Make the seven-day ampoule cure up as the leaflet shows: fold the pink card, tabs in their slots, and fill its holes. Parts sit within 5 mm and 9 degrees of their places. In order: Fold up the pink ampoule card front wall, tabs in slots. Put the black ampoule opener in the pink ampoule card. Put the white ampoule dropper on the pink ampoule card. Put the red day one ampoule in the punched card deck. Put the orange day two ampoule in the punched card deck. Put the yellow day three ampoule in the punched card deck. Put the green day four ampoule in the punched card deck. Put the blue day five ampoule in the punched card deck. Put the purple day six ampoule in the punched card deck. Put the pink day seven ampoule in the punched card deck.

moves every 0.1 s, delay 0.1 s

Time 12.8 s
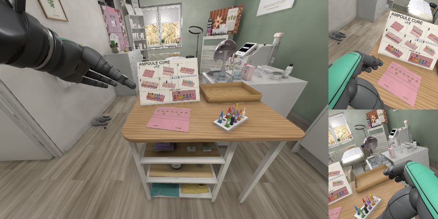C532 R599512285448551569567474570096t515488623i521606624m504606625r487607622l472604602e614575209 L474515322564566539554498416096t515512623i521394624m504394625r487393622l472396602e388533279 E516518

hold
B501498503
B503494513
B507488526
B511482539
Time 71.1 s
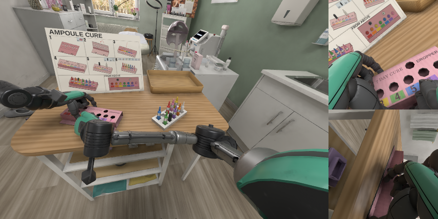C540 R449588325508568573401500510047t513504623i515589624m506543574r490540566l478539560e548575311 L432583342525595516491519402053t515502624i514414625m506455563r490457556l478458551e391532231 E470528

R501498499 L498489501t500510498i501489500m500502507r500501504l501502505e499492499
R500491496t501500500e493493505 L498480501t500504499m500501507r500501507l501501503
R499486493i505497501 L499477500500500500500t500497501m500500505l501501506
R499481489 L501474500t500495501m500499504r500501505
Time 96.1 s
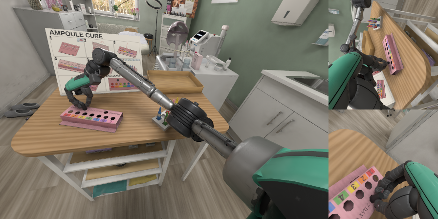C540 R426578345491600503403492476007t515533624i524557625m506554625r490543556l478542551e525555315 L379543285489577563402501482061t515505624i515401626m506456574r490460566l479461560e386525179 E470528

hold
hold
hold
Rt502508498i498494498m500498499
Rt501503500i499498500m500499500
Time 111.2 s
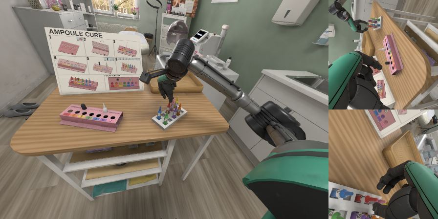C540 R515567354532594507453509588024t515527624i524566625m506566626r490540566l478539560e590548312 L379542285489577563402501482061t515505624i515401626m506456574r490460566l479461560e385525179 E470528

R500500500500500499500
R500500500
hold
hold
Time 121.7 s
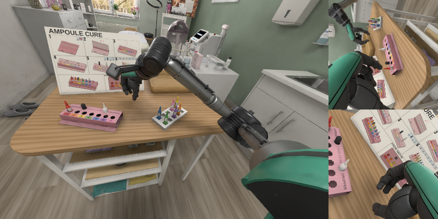C540 R481561347495599513435487575024t515527625i524566625m506566625r490540566l479539560e574557316 L380542285489577563402501482061t515505624i515401626m506456574r490460566l479461560e386525179 E470528

R544499506497519505500
R544500506496518505500
R544499506496518505500
R545500506497518505500
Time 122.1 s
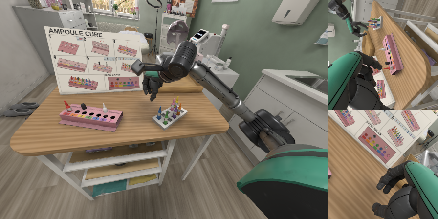C540 R499561349490599510458487590024t515527625i524566625m506566625r490540566l479539560e590555310 L380542285489577563402501482061t515505624i515401626m506456574r490460566l479461560e386525178 E470528

R545500506497518505500
R545500506497518505500
R544501505496518504500e540461472
R541502505497517504500e537442469
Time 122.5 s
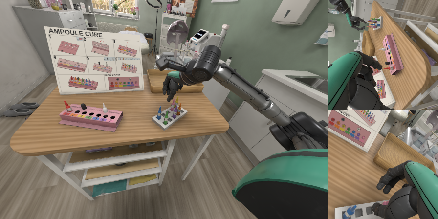C540 R517562352485599509484489598024t515527625i524566625m506566625r490540566l479539560e606544300 L380542285489577563402501482061t515505624i515401626m506456574r490460566l479461560e385525178 E470528

R537504504497516504500e531425465
R527510503498512503500e518436471
R517515502499507502500e508462481
R507515501
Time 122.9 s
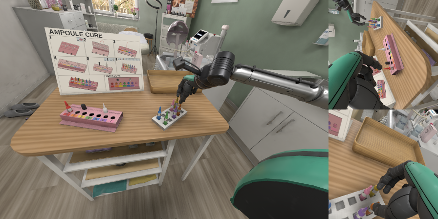C540 R528566353482598509502491600024t515527625i524566625m506566625r490540566l479539560e615520289 L379542285489577563402501482061t515505624i515401626m506456574r490460566l479461560e385525179 E470528

hold
R501501500
hold
hold
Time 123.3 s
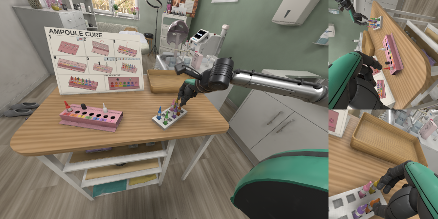C540 R529567353482598509502491600024t515527625i524566625m506566625r490540566l479539560e615519288 L380542285489577563402501482061t515505624i515401626m506456574r490460566l479461560e385525179 E470528

R500506500
R501514500
R501520499
R501521499
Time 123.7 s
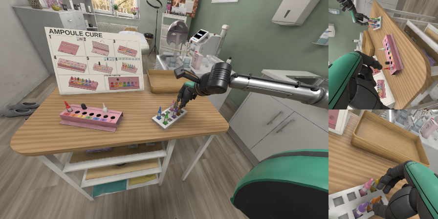C540 R529572353482598509502491600024t515527625i524566625m506566625r490540566l479539560e615519288 L380542285489577563402501482061t515505624i515401626m506456574r490460566l479461560e385525179 E470528

R500518499
R500514500
R499507500
R500503500
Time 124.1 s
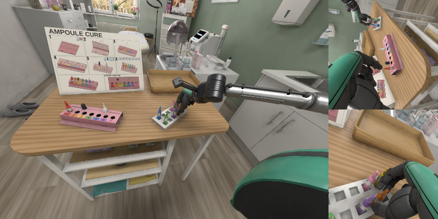C540 R529578353482598509502491600024t515527625i524566625m506566625r490540566l479539560e615521289 L379542285489577563402501482061t515505624i515401626m506456574r490460566l479461560e385525179 E470528

hold
Rt500504499i500498500m500498500
Rt500506499i500496500m500495500
Rt500506500i500496500
Ri500495500m500495500
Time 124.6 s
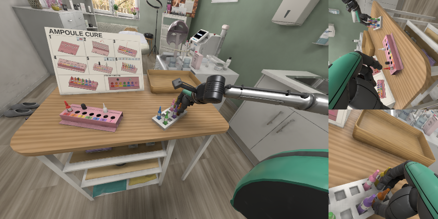C540 R529578353482598509502491600017t515531624i524564625m506563625r490540566l479539560e615521289 L379542285489577563402501482061t515505624i515401626m506456574r490460566l479461560e385525179 E470528

Rt500503500i500495500m500495500
Rt500504500i500495500m500495500
Rt500501500i500495500m500495500
Rt500502500i500499500m500499500
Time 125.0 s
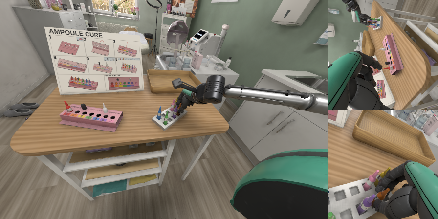C540 R529578353482598509502491600010t515533625i524559626m506559626r490540566l479539560e615521289 L379542285489577563402501482061t515505624i515401626m506456574r490460566l479461560e385525179 E470528

Rt500507498i499498499m500498499r500500499l500500499
Rt501512496i499497498m500497497r500500497l500500497
R500499500t501513496i499495498m500495497
R500492500t501511496r500500497l501500497
